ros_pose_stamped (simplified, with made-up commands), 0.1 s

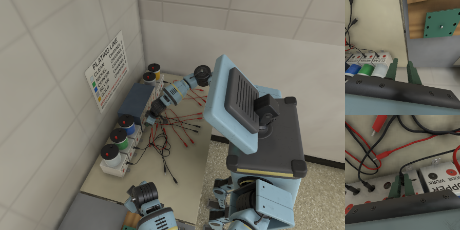R 630 -205 51, 40 1 -91, 0 100 0, 11. L 494 302 222, 40 -14 -91, 34 94 0, 26. Base. Camera 265 535 1109, 17 -62 -77, -96 -27 1
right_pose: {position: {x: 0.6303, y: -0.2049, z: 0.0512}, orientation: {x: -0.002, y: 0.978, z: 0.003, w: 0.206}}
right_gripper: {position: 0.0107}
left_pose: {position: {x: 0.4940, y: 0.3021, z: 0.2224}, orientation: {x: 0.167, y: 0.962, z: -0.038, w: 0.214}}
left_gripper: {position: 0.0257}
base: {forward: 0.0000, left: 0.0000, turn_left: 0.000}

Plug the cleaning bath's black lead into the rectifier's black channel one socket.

right_pose: {position: {x: 0.6427, y: -0.2049, z: 0.0502}, orientation: {x: -0.003, y: 0.977, z: 0.003, w: 0.211}}
right_gripper: {position: 0.0000}
left_pose: {position: {x: 0.4953, y: 0.3022, z: 0.2216}, orientation: {x: 0.166, y: 0.962, z: -0.038, w: 0.214}}
base: {forward: 0.0001, left: -0.0001, turn_left: 0.000}
